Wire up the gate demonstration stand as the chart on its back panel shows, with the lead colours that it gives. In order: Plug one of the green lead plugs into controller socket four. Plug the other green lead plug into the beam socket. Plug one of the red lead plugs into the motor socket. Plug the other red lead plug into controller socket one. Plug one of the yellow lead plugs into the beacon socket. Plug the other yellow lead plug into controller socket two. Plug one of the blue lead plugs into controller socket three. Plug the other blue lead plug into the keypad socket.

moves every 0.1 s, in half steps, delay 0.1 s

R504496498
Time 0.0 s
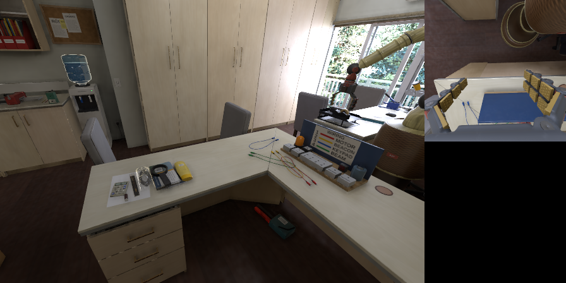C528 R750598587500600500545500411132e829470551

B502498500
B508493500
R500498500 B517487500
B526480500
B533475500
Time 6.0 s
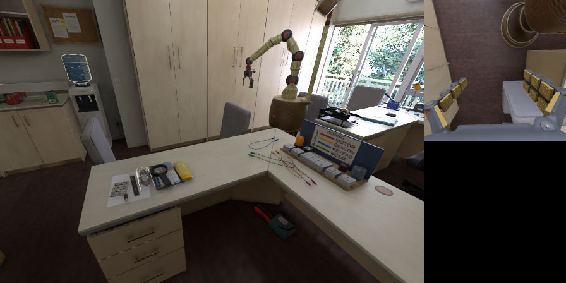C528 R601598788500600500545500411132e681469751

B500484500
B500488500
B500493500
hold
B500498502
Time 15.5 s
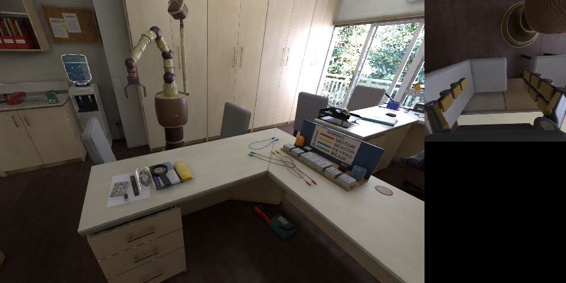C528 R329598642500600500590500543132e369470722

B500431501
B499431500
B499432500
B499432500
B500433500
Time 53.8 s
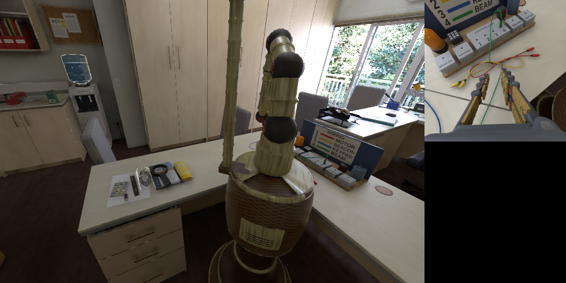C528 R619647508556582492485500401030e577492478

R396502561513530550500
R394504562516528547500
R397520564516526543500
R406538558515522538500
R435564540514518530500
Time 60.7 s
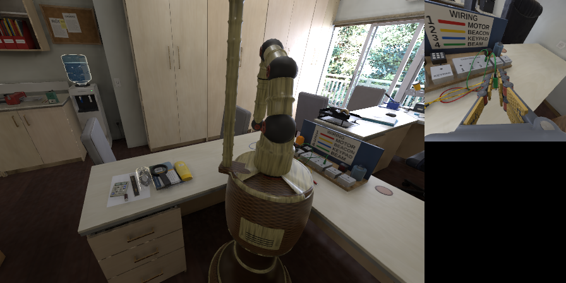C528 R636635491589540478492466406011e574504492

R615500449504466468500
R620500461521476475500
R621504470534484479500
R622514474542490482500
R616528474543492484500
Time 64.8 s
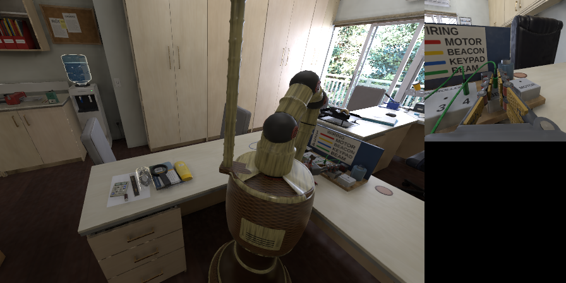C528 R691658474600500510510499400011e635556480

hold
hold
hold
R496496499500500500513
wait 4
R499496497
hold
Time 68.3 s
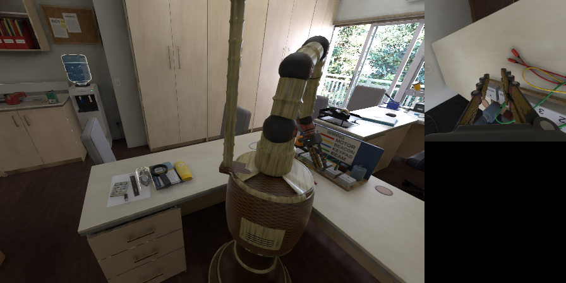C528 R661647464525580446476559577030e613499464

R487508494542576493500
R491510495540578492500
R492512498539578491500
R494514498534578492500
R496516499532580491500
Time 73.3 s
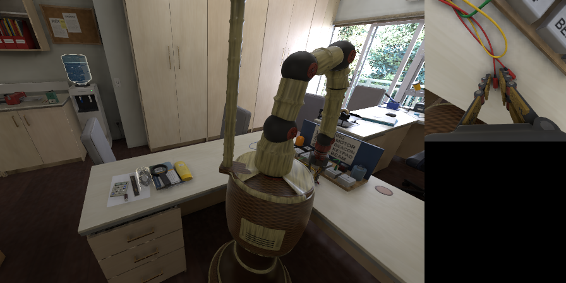C528 R654674462500600501592500462021e626505446

hold
hold
hold
hold
R498498499
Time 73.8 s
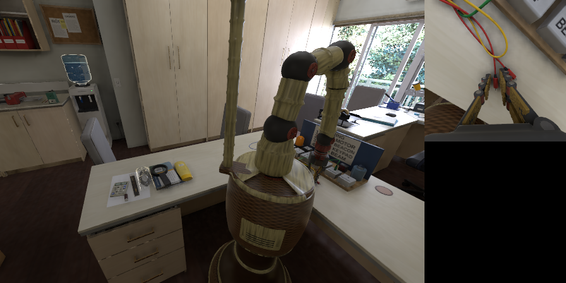C528 R653674462499600500592501462021e626505446

R498500499501500498479
hold
hold
hold
hold
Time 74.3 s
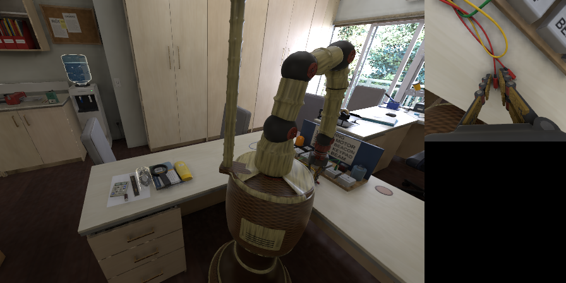C528 R653674462500600500592500462016e626505446

hold
hold
hold
hold
hold
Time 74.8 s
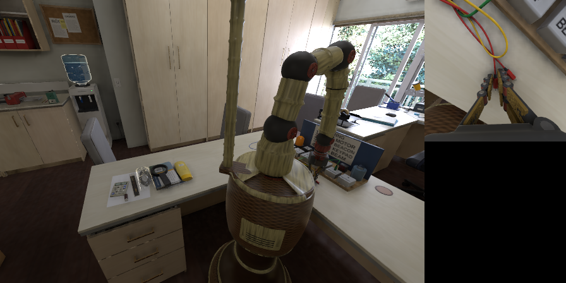C528 R653674462500600500592500462011e626505446

hold
hold
R499472497
R499444497
R506412496
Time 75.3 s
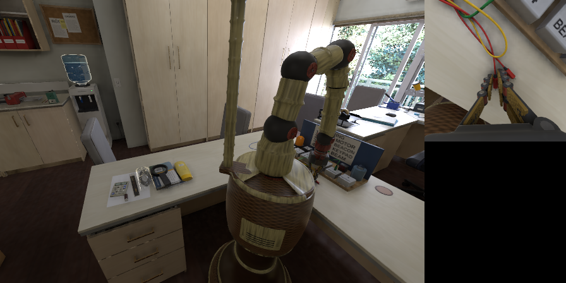C528 R654671462501600501592500462011e625504445

R511394493
R530384486
R546392481499502504500
R566422477506508513500
R575454476518514523500
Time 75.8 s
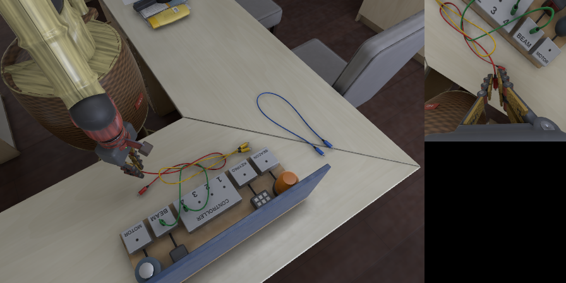C560 R438669325502600501470501405011e410511370

R486480431535520465500
R492490448540526448500
R495494461534528432500
R497492466524530425500
R500492470512534422500
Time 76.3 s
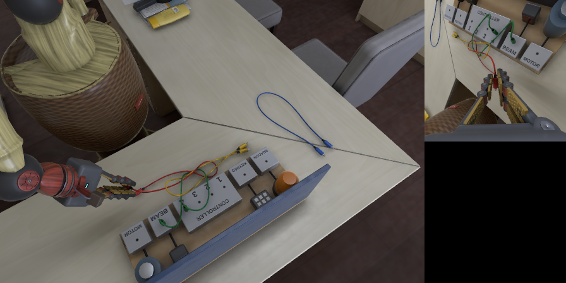C560 R436665310543587525462543418011e397517353

R500494470501538422500
R500494470490544424500
R499494467481548428500
R497496466470554439500
R495498465461558450500
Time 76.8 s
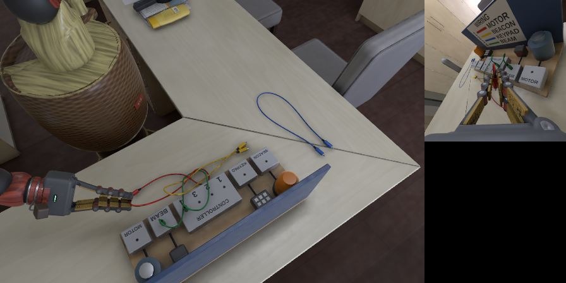C560 R436664301591541497470561426011e378536342

R495502465452560466500
R494504463443560482500
R496508463436558501500
R500514465437554514500
R505526469444546524500e567560486
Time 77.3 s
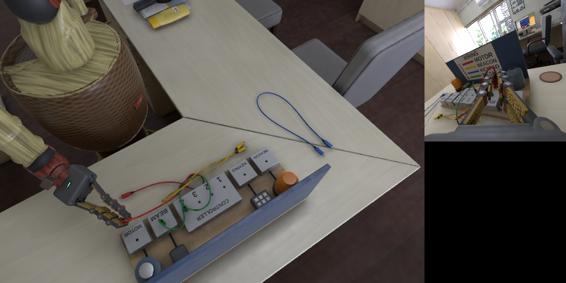C560 R435665291581508441442530424011e378555342

R505534474454536526500
R506540481472522519500
R507540490
R505530498e511534481
R501516503
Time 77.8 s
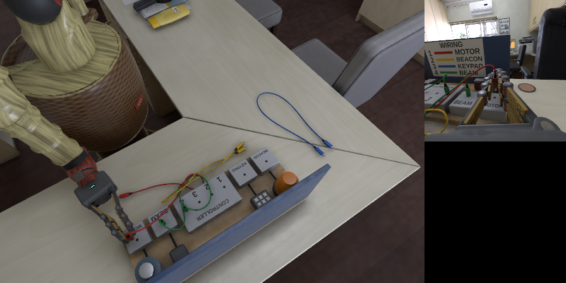C560 R437675284566499425425500434011e390570339

R501506503
R500502504
hold
R499498502
hold
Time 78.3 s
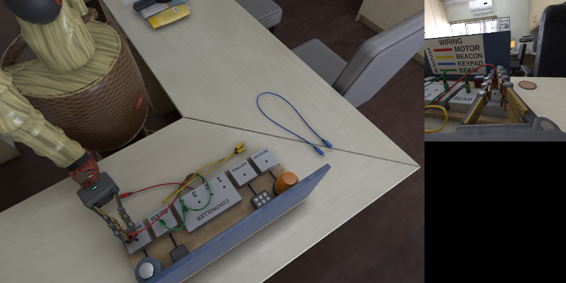C560 R437677285566500425425500434011e391572337

R499498502
hold
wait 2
R499500502
R501504503
R501506503
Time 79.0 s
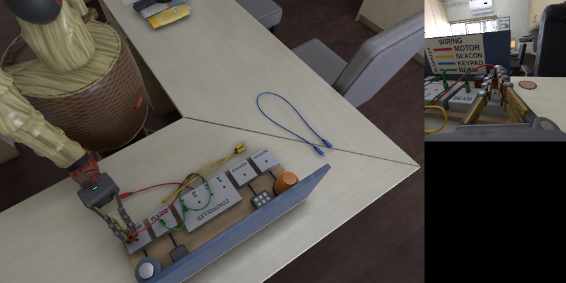C560 R437677285566500425425500434011e391573337

R500506504
R498506504
R498508504
R499508502
R499508502
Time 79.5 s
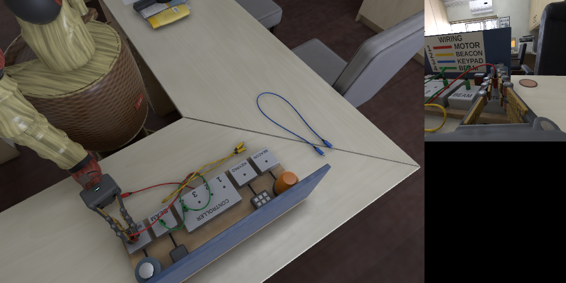C560 R437680285566500425425500434011e392575336

R499508502
R499510502
R499512502
R500514500
R500516500
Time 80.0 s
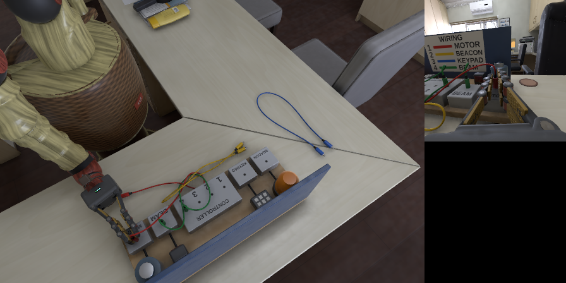C560 R437681285566499425425500434011e392578336

R500514500
R499514502
R498512504
R498508504
R499504502
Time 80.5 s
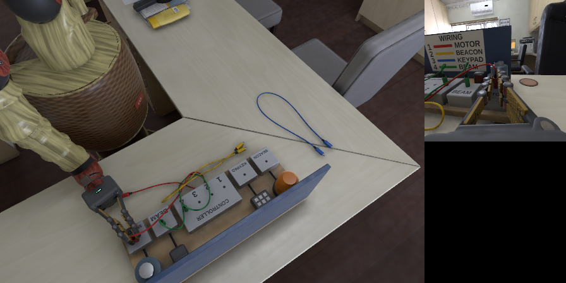C560 R437682285566498425425500434011e392580336

R499502502
hold
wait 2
R499496502500500500500
hold
hold
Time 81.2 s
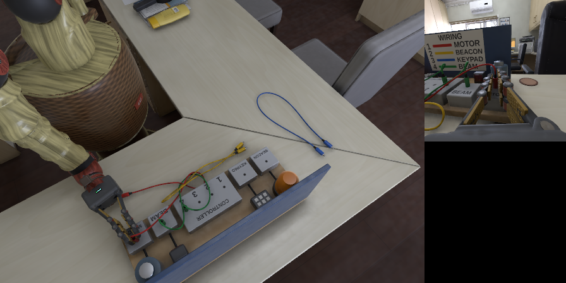C560 R437682285566499425425500434011e392578336

hold
R498496504
hold
hold
hold
R498496504500500500513
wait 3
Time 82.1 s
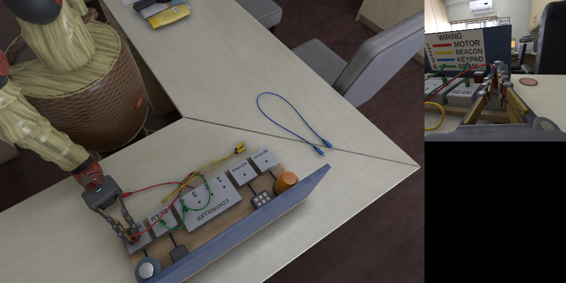C560 R437682285566499425425500434011e392578336

hold
hold
hold
hold
R496496505
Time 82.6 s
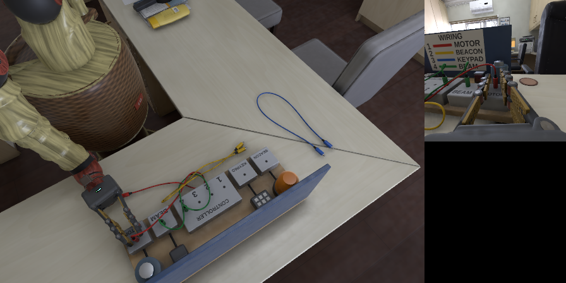C560 R437682285566499425425500434024e392578336

R480496522
R462492542502500501506
R442482564505498498500
R437466571513490495500
R456452557530470491500
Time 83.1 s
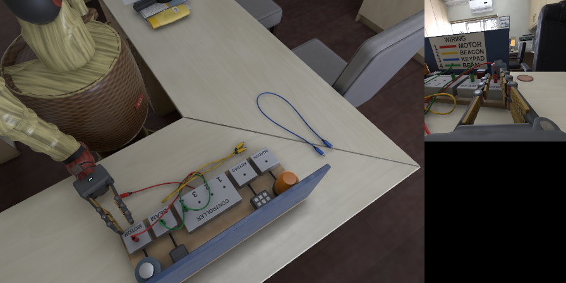C560 R429680295567502425425503433024e384576338

R481444538542448494500
R498456534544434508500
R506472542541430526500
R507486544532430542500
R507494544523432553500
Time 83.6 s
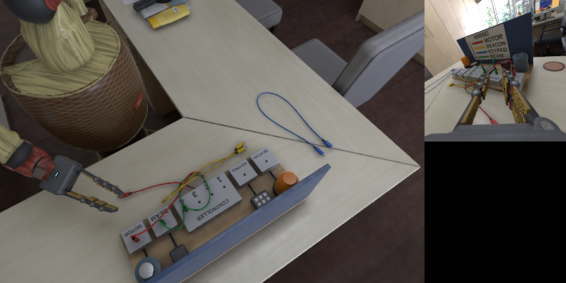C560 R426670306591528468461526412030e366551342

R504500541514436563500
R501504538506438566500
R500508535498442569500
R499514532489444570500
R499520528481444568500
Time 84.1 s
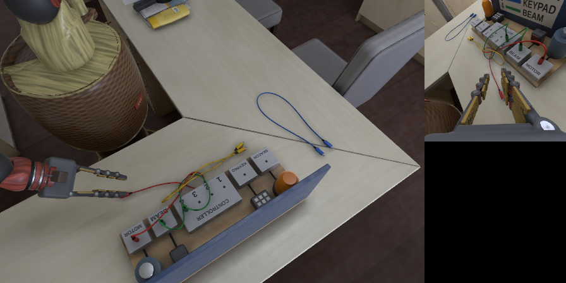C560 R427672316564575516497523403030e381527346

R497526523476446566500
R495536511467448560500
R495542502462450553500
R496548498465456540500
R500550496471466527500
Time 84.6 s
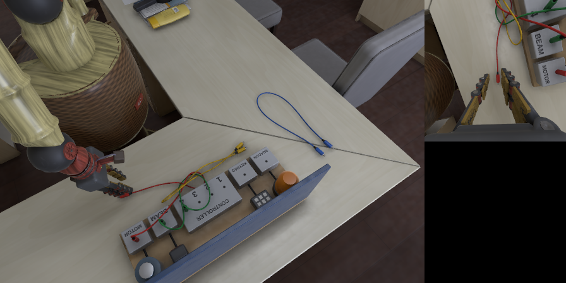C560 R426682319509599510534506406030e403518352

R501550498481480514500
R502542501
R501524503
hold
hold
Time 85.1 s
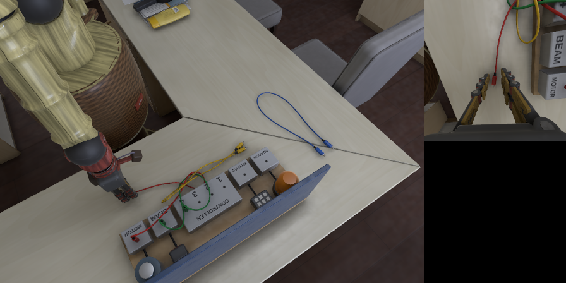C560 R426693319500600500544500410030e413524348

hold
R499498502500502500500
R497502501500510500500
R495504502500518500500
R493506501500522500500
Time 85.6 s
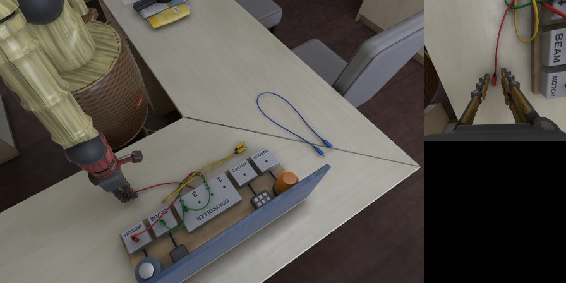C560 R426693319500600500540500408030e413524348

R495506502500520500500
R497508503500514500500
R498508504
R498506504
R499506502
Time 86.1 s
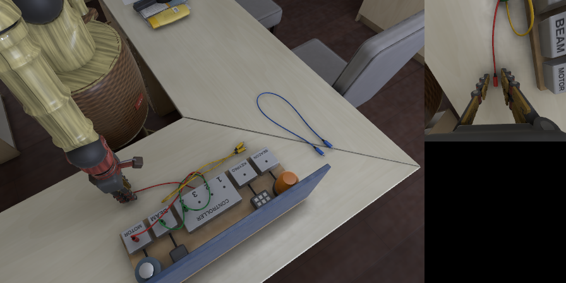C560 R425696319500600500529500404030e413526346

R497506501
R497506501
R499506502
R498506504
R499496502
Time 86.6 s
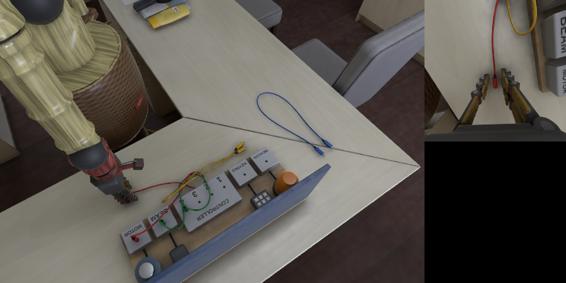C560 R425698319500600500529500404030e413528345

hold
R499498502
hold
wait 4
R498500504500500500470
hold
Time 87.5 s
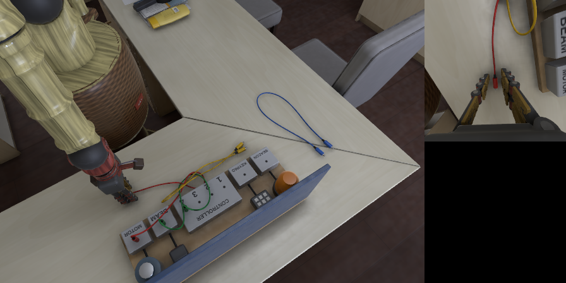C560 R425698319500600500529500404030e413528345

hold
hold
hold
hold
hold
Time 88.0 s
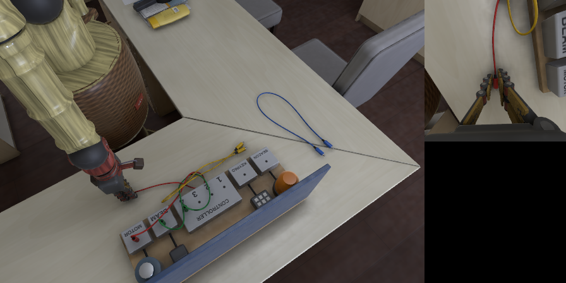C560 R425698319500600500529500404012e413528345

hold
hold
hold
hold
hold
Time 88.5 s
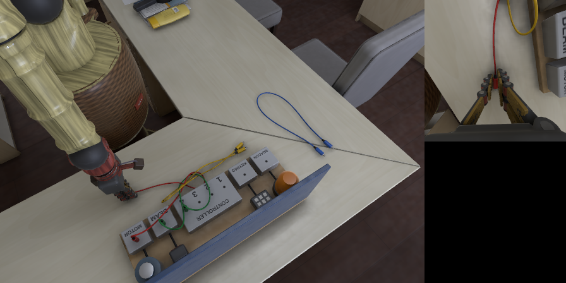C560 R425698319500600500529500404011e414528345

R499472502
R499446502500494500500
R504424502498472504500
R508420506500446509500
R515424505503428514500
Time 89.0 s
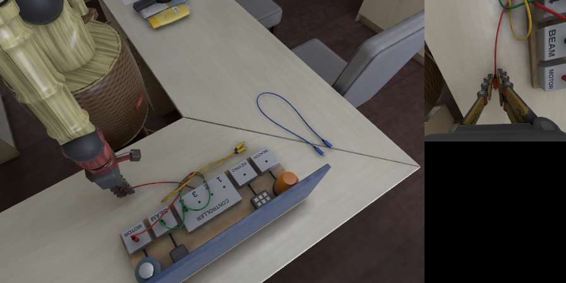C560 R426687319498600499541500409011e412521351

R518436503503420519500
R520446504503418523500
R522452505502418525500
R525458507503420528500
R527466507502420529500
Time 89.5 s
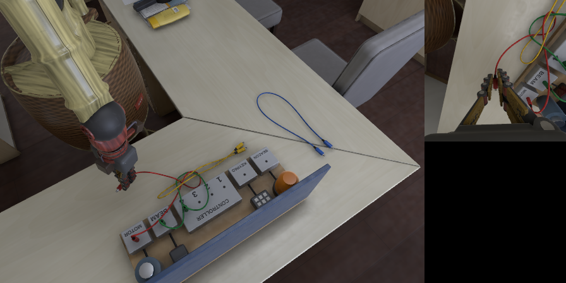C560 R431673320481598494590515458011e416512363

R530472506502420531500
R532478507501422533500
R532480507501424538500
R532484507500426539500
R534486506500426539500
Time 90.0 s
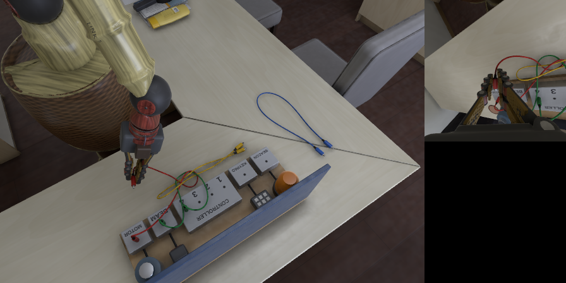C560 R440667322462589476587544525011e427512370

R534488506498426540500
R533490505496428544500
R533492505495430546500
R534492506495430548500
R536492507493430547500
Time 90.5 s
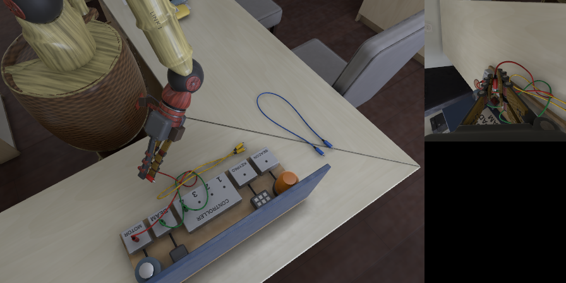C560 R449665323455572446532569565011e441518378

R534494506492432549500
R535494504489434550500
R537494505487434551500
R539496506486434553500
R541496507483436554500
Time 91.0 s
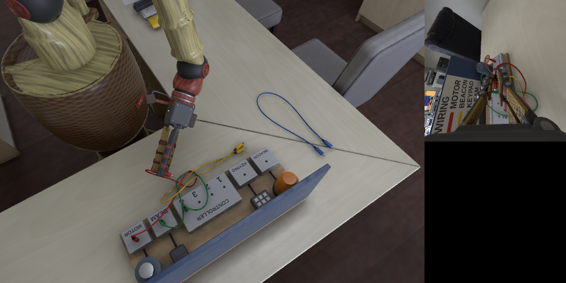C560 R459664324470548417460572556011e454528388

R543496506481436553500
R545496507480436552500
R549496508478436551500
R555498509471438551500e537560501
R562500507469438547500e534564486
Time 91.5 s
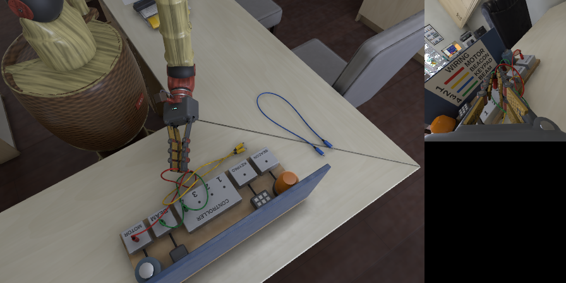C560 R472663326505525403411545507011e463540394

R576504505466436544500e531570468
R585508500461438540500
R583526486461448529500
R569544471468462519500
R541550470482480507500
